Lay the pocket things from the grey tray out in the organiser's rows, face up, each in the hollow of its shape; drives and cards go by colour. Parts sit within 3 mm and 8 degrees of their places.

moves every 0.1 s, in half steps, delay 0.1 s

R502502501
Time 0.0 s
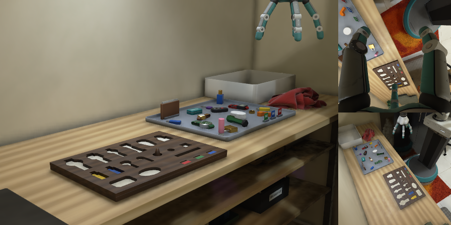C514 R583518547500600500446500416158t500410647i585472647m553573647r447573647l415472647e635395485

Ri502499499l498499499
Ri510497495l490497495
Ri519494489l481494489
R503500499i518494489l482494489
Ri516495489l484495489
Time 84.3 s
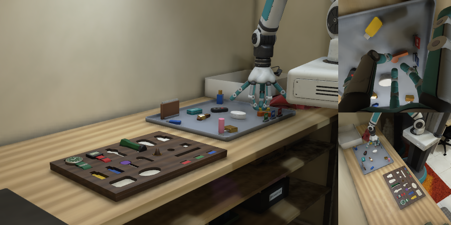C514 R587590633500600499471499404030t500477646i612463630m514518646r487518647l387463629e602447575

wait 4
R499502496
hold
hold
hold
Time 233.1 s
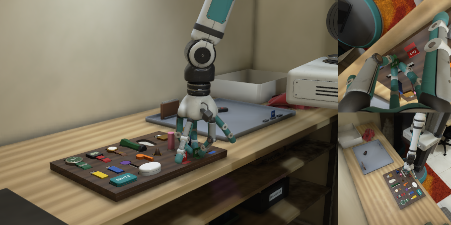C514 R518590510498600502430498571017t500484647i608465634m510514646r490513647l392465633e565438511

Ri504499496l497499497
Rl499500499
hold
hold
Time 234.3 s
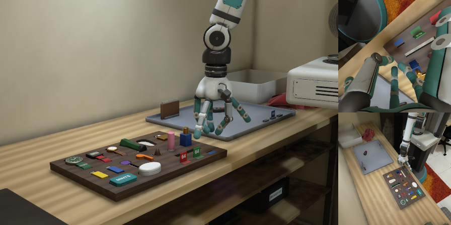C514 R532581530498600501429498570016t500484646i612463629m509513647r490513647l388464629e578430520

R573492601
R573496601
R570498602501498498500
R570498602
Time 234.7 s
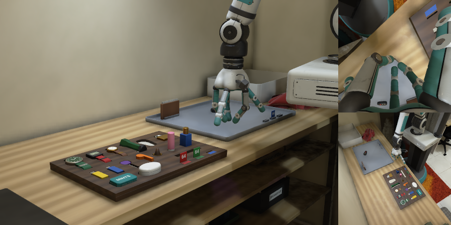C514 R548579552499600500429499570016t500484646i612463629m509513647r490513647l388464629e587427529

R570500602
R572502603
R572504603
R572506603
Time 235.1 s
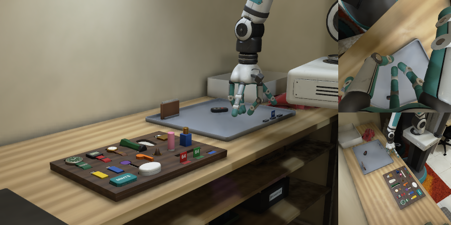C514 R563579573499600499428500569016t500484646i612463629m509513647r490513647l388464629e594427538

R572506603501498496500
R572508603
R570508602
R571510600
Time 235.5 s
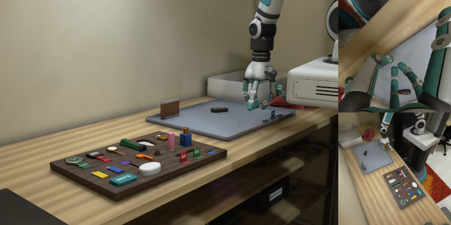C514 R578580595500600499427500569016t500484646i612463629m509513647r490513647l388464629e599430549

R568512595
R562516589503498499500
R550516575
R539518556
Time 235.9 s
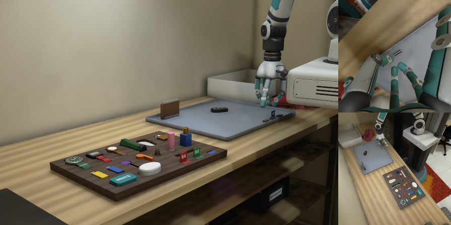C514 R592582614500600499427500568016t500484646i612463629m509513647r490513647l388464629e605435560

R524518535
R513518519
R506512508
hold
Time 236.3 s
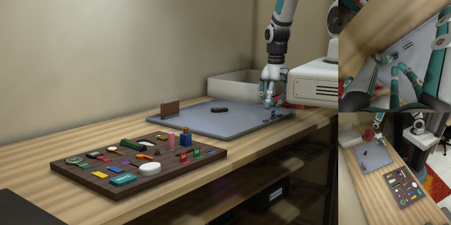C514 R596586622500600500427500568016t500484646i612463629m509513647r490513647l388464629e607439567

hold
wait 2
R501502498
R499502496
hold
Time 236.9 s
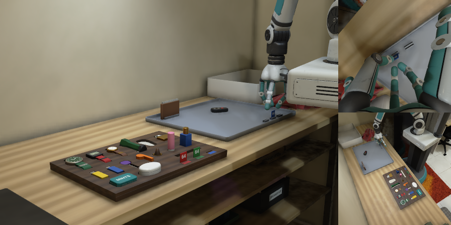C514 R596586622500600500427500568016t500484646i612463629m509513647r490513647l388464629e607439567

hold
hold
R500504500
R500508500
R501512498
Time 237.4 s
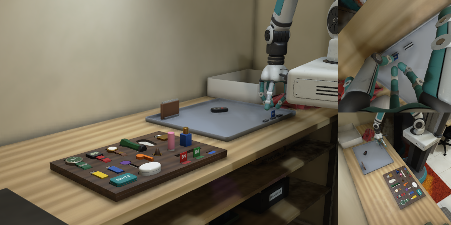C514 R596586621500600500427500568016t500484646i612463629m509513647r490513647l388464629e607439567

R503512499
R503512499
R501512498
R501514498
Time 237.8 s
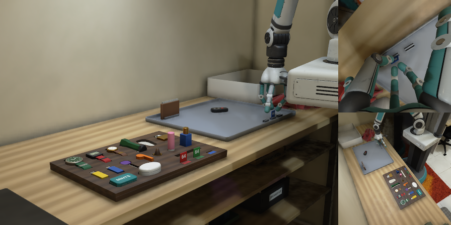C514 R596588621500600500427500568016t500484646i612463629m509513647r490513647l388464629e606440569

R500514500
R500512500
R501512498
R501510498
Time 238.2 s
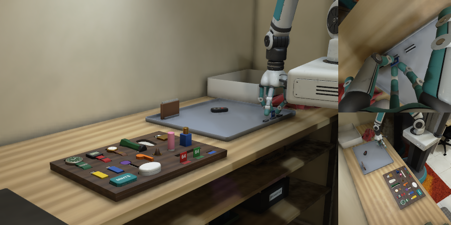C514 R596591622500600500427500568016t500484646i612463629m509513647r490513647l388464629e606442571

hold
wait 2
Rt500503500m498497500r502497500
Rt500504500m497496500r503496500
Rt500504501m497496500r503496500
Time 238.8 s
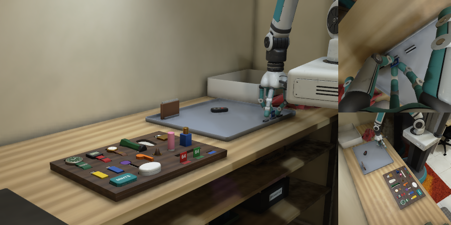C514 R596592621500600500427500568014t500485646i612463629m509512647r491512647l388464629e606443571

Rt500504500m496495499r504495499
Rt500505500m496495500r504495500
Rt500506500m496494502
Rt500505500m495495502r505494502
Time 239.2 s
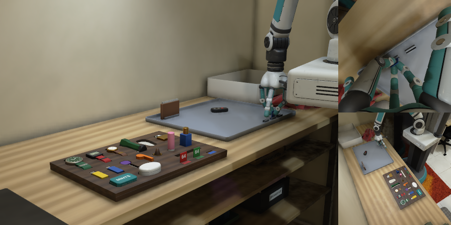C514 R596592621500600500427500568004t500490647i612463629m506507648r493508648l388464629e606443571

Rt500502498m495496498r505495499
Rt500503497i496501504m495495493r505496495l504501504
Ri495502505l506502505
Ri494502505l506502505
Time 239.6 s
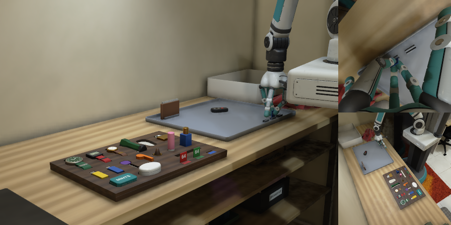C514 R596592621500600500427500568002t500491647i611464630m506506649r494506649l389464631e606443571

Rr504497496l505501504
Ri497501503l506502504
Ri495502504l506502504
Ri495502504
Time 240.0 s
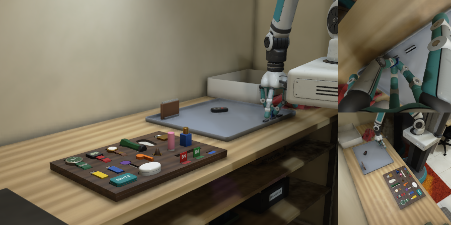C514 R596592621500600500427500568002t500492646i606466635m506506648r494507647l395466636e606443571

R503500499i497501502l503501502
R503496499i499500501
R501492498i499500501
R501490498i499500500
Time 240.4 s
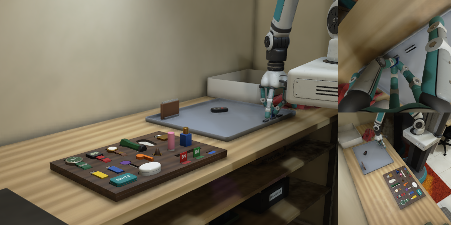C514 R596591622500600500427500568002t500492646i603467638m506506648r494507647l400468639e606442571

R499484496i502499498
R495474490i502499498
R483468474i498501501
R468468450i497501502
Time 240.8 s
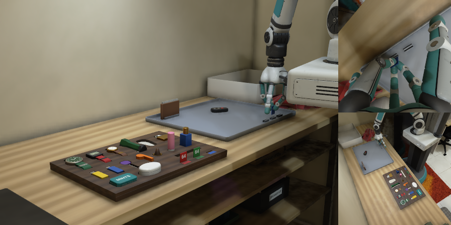C514 R595587620500600500427500568002t500492646i603466637m506506648r494507647l401468639e606440568

R452472426499502502500
R441478410
R435482401
R432486396
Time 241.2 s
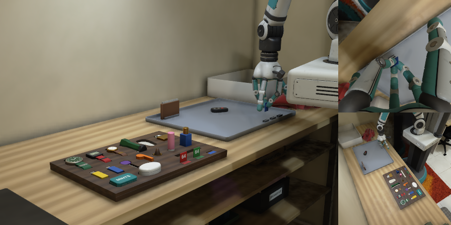C514 R584581604500600500428500569002t500492646i600467639m506506648r494507647l401468639e603433557

R432492396500502500500
R432494396
R432496396
R430498398
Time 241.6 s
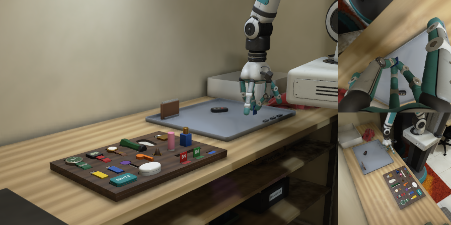C514 R569578582501600501428500570002t500492646i600467639m506506648r494507647l401468639e597428543

R427502399498502499500
R425504400501502498500
R427506399503502497500
R433506395504502495500
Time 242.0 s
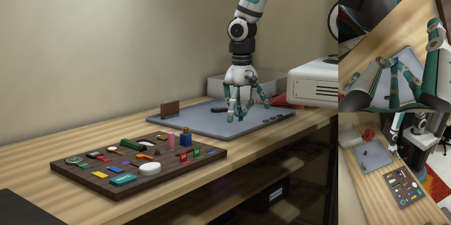C514 R554578560502600503429500570002t500492646i600468639m506506648r494507647l401468639e591427533

R435508393504500495500
R435510395504500495500
R434512399504502495500
R438514405504502495500
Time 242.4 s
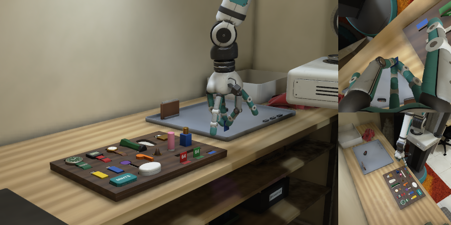C514 R540580538507599507429500571002t500492646i600467639m506506648r494507647l401468639e582428524

R445516417504500495500
R454516433504500495500
R467518452
R482520471
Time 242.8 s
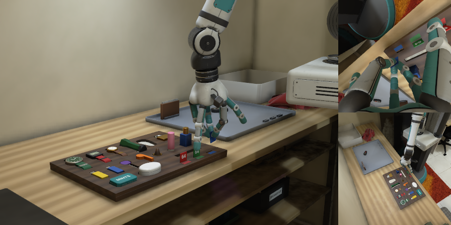C514 R528583521512599511430501571002t500492646i600468639m506506648r494507647l401468639e572433515

R492516487500500500500
hold
hold
hold
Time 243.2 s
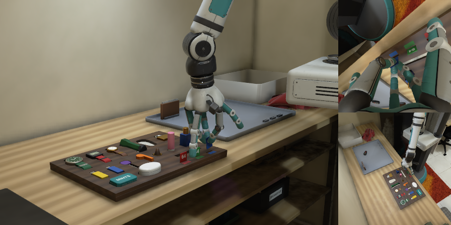C514 R526585518512599511430501571002t500492646i600467639m506506648r494507647l401468639e568435513

hold
hold
R503502503
hold
hold
R502500501
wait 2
R502502501499502502500
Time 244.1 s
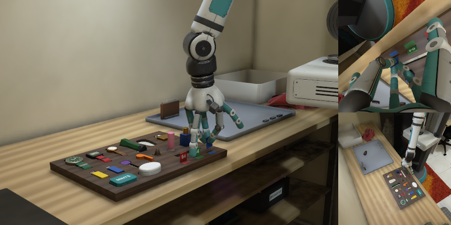C514 R526585519512599511430501571002t500492646i600467639m506506648r494507647l401468639e568435513

R502502501501502503500
R504506501
R503510499
R502512501
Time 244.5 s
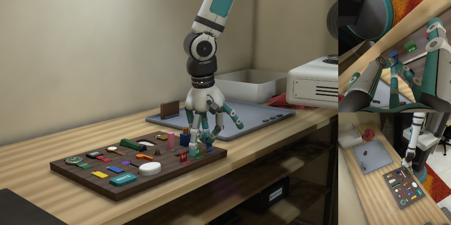C514 R526585519511599511431500572002t500492646i600468639m506506648r494507647l401468639e568435513

R502512501
R502510501
R502508501499500502500
R500504500
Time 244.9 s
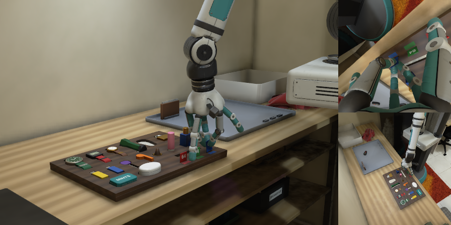C514 R526588519511599511431500572002t500492646i600468639m506506648r494507647l401468639e566437513

R503502499
R504504501494500506500
R507508504488500513500
R508508507485500514500
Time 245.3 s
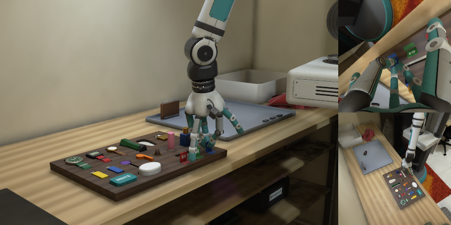C514 R526588518509599509431500572002t500492646i600468639m506506648r494507647l401468639e566436513

R508508507485500514500
R500500500503500499500
hold
hold
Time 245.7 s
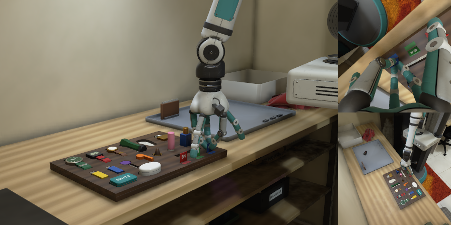C514 R527589519503600503431500572002t500492646i600468639m506506648r494507647l401468639e568436516

hold
hold
hold
Rt500502499m497497498r503498498
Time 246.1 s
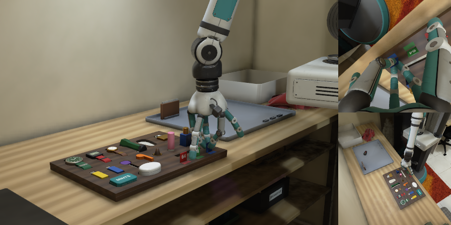C514 R527589519505600505431500572002t500492646i600468639m506506648r494507647l401468639e567436515

Rt500501500m499499500r501499500
Rt500499500m500501500r500501500
hold
Rt500499499m500501499r500501499
Rt500499499m501501499r499501499
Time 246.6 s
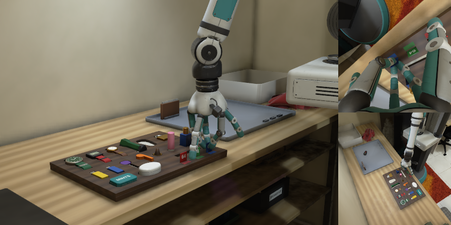C514 R527589519505600505431500572004t500491647i600468639m507507648r493508648l401468639e567436515

Rt500496500m502503500r498503500
Rt500493501i505498497m504506500r497505500l495498497
Rt500495501i509497494m502505500l491497494
Ri509497493m501503499l490497492
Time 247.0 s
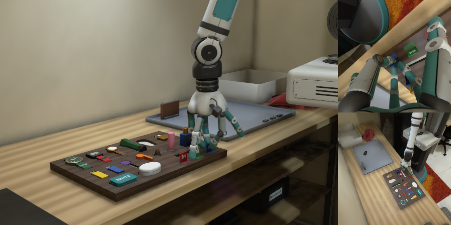C514 R527589519505600505431500572013t500485647i603466638m509511647r491511647l398467638e567436515

Rr500501500l493498494
Ri504499497l496499496
Ri504499496l498499498
Rl495498496
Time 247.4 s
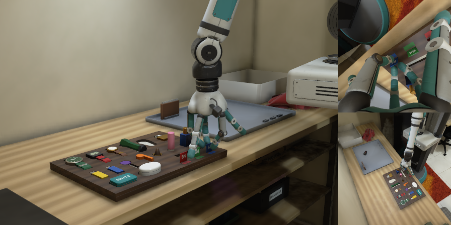C514 R527589519505600505431500572016t500484647i609464633m510512646r490513647l392465634e567436515

Ri503499497
Rl496499496
hold
R502496501t500498500m501502500r500501500l499500499
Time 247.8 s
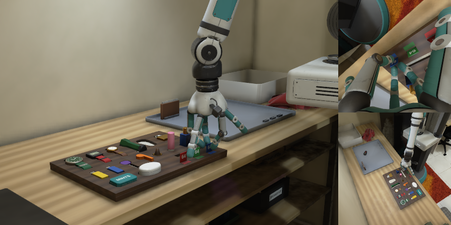C514 R527589519505600505431500572016t500484647i612464629m510513646r490513647l388464630e567436515

R500480506t500496500m502503500r498503500
R498464518m502503500
R494452546497500501500
R486448575
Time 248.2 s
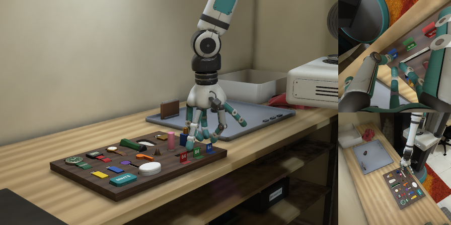C514 R526583522504600505431500572022t500481647i613463629m511515646r489515647l388464630e571433516

R478454602499498502500
R474464615499498502500
R474472622499500502500
R474480622499500502500
